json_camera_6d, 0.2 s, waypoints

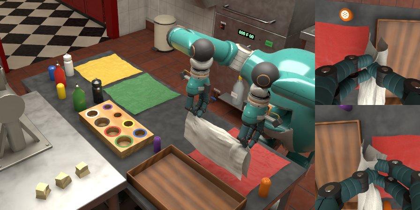R 127 29 1155, -5 84 54, 74 -33 58, 0, tips 0 5 141, 12 15 144, -12 12 146. L 275 115 1032, -6 83 55, -75 33 -58, 0, tips 0 8 144, 12 -1 144, -12 -1 146. Base. Camera 902, 0 -82 -57
{"right": {"position": [0.127, 0.029, 1.155], "rotation": [-0.666, -0.432, 0.609, 0.745, -0.335, 0.577], "gripper": 0.000, "thumb": [0.000, 0.005, 0.141], "index": [0.012, 0.015, 0.144], "middle": [-0.012, 0.012, 0.146]}, "left": {"position": [0.275, 0.115, 1.032], "rotation": [0.661, 0.444, -0.605, -0.748, 0.327, -0.578], "gripper": 0.000, "thumb": [0.000, 0.008, 0.144], "index": [0.012, -0.001, 0.144], "middle": [-0.012, -0.001, 0.146]}, "base": [0.000, 0.000, 0.000]}

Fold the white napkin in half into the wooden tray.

{"right": {"position": [0.108, 0.040, 1.140], "rotation": [-0.665, -0.434, 0.607, 0.743, -0.309, 0.593], "gripper": 0.000, "thumb": [0.000, 0.024, 0.128], "index": [0.012, 0.001, 0.138], "middle": [-0.012, -0.012, 0.135]}, "left": {"position": [0.257, 0.127, 1.017], "rotation": [0.663, 0.435, -0.610, -0.749, 0.371, -0.549], "gripper": 0.000, "thumb": [0.000, -0.017, 0.128], "index": [0.012, 0.016, 0.134], "middle": [-0.012, 0.019, 0.133]}, "base": [0.000, 0.000, 0.000]}
